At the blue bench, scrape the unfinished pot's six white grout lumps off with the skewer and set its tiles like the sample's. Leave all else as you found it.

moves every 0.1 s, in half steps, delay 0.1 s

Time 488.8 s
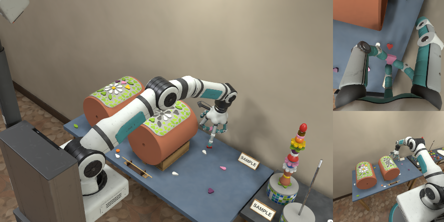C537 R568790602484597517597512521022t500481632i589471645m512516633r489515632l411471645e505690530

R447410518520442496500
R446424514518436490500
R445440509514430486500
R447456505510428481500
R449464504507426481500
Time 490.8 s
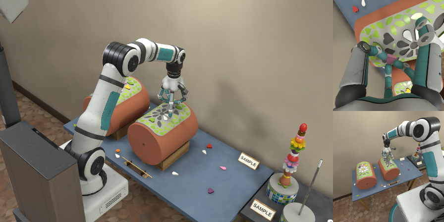C537 R520757607500600501408500538022t500481632i589471645m512516632r489515633l411471645e471656526

Rt500504497m499496497
Ri501500500l499500499
Rt500503498
hold
hold
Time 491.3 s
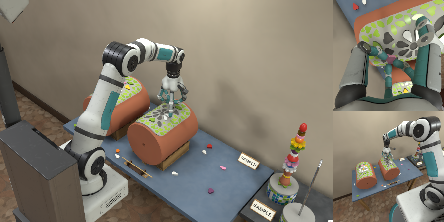C537 R519757607500600500407500536022t500482632i590471645m512515632r489515633l411471645e471656526

hold
hold
hold
R503504497500518500500
R503512497500534500500i501500499m497498499l499499500
R503518497500532500500
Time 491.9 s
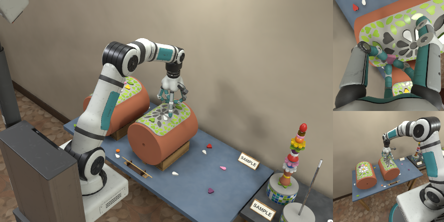C537 R519758607500600500409500540022t500482632i590471645m512515631r489515633l410471644e471656526

R503518497500522500500t500504498i499500500r502497498l500500501
R502514496t500503498
R500510497
R500504497i501500500l500500499
Rl499500499
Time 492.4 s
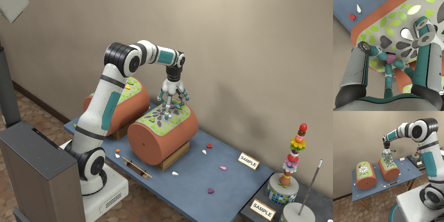C537 R520762607500600500417500556021t500482632i590471645m512515632r488515633l410471645e472657528

hold
hold
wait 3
R500502497503502500500
R500506497503504500500
R499508496
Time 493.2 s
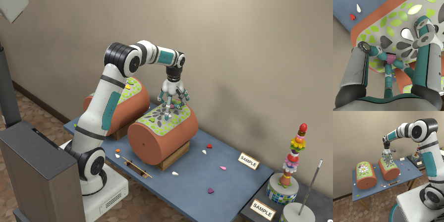C537 R520763608500600500417500556021t500482632i591470644m512515632r488515633l409471644e472657528

R497510497i498501501m496498498r503496497l501500500
R496508495t500504498l502500501
R498508494t500504497m496497497r503496496
R497508497
R497506500m498496497
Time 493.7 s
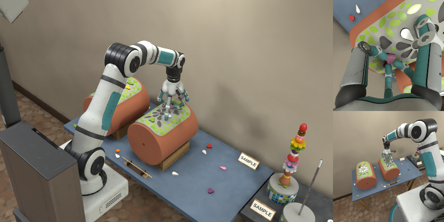C537 R520763607500600499418500557021t500482632i591469644m510515632r489515633l410471645e472658528

R500506500
R502506499
R503506495
R502506493
hold
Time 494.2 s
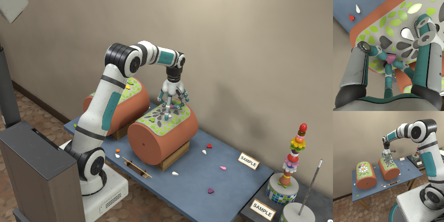C537 R520763608500600499418500557021t500482632i592469643m511515632r489515632l411471645e473658528

R497506497
hold
hold
hold
R499502496504506499500
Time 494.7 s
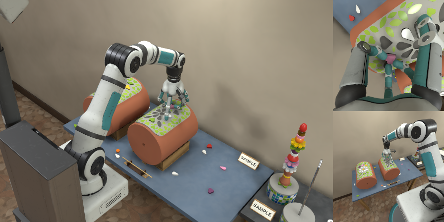C537 R520763608500600499418500557021t500482632i592469643m511515632r489515632l411471645e473658528

R496500495504510499500
Rt500505497m498497498r502496498
hold
R497504497
R497506497
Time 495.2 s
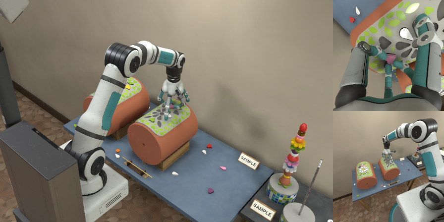C537 R520763607500600500420500560021t500482632i590467644m511515632r489515632l411471645e472658528

R497508497
hold
hold
R499504496504504499500
R499500496
hold
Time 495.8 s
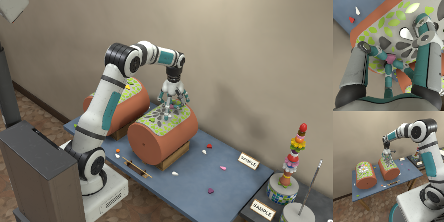C537 R520763607500600499420500560021t500482633i590467644m511515632r489515632l411471645e472658528

hold
R499504496
R500506497
R500508497
R497508497
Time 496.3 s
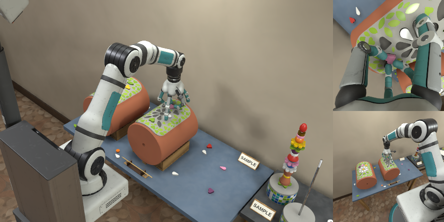C537 R520763607500600500420500560021t500482633i591467644m511515632r489515632l411471645e472658528

hold
hold
Rt500504497i499503501m499497498r501497498
R497504497t500501499i500501500m500499499r500499499
R497498497t500499500i501500500m500501500r500501500
R499494496i500501500m500501500r500501500
